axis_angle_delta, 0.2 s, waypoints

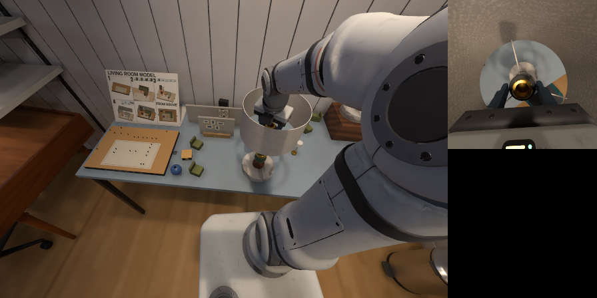R 424 -49 305, 21 -16 -96, -63 -78 0, 59. Base. Camera -3 146 752, 60 -3 -80, -6 -100 0

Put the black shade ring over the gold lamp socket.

position: 0.0 0.0 0.0; rotation: 0.11 0.86 0.50 0.1; gripper: 6.8
base: 0.0 0.0 0.0
